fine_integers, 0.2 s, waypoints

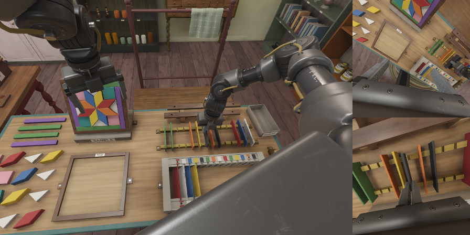R 473 -355 89, 2 3 -100, -39 -92 -3, 5. L 530 27 430, 0 0 -100, 0 -100 0, 110. Camera 142 5 803, 52 -30 -80, -46 -89 3
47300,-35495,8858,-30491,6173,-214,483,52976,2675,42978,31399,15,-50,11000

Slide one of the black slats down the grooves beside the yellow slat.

39026,-31388,10243,-28253,5478,-1328,0,52892,2637,43011,31469,6,38,11000
